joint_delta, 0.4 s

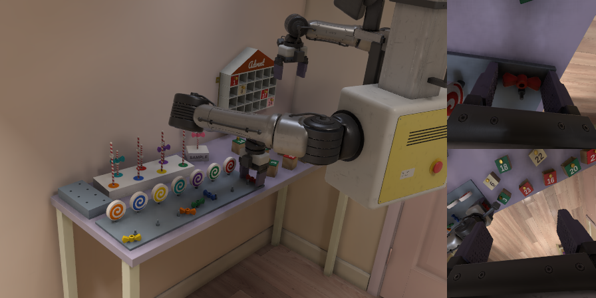R joints 113 20 -94 84 -69 96 -116, 544 -59 348, 0 0 -100, 0 -100 0, 94. L joints 89 37 -114 116 78 -68 7, 428 142 24, 0 0 -100, -97 -25 0, 63. Torso joints 340. Base. Camera -728 986 764, 78 -48 -41, -50 -86 7

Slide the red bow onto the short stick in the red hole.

L501501501501502499500483 B500500500
